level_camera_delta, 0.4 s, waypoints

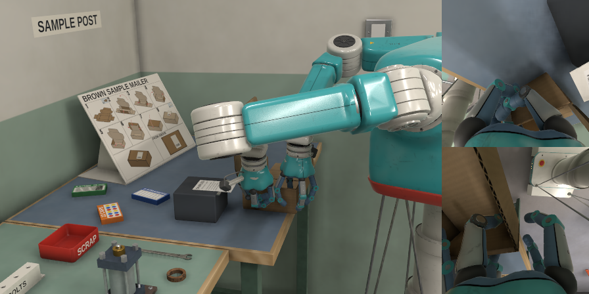R 168 521 1178, -6 100 3, 18 4 -98, 44, tips 0 -29 123, 28 0 123, 0 28 123, -28 0 123. L 71 527 1157, 5 98 21, -98 1 21, 0, tips 0 -25 78, -14 0 92, 0 1 107, -94 0 110. Base. Camera 554, -1 30 95, 100 4 0

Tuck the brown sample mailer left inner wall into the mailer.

R500501500500500500499t500500499i500500500m500500500r500500500 L498482494499500500500t500502506i497500490m500511488r495500494 B500500500
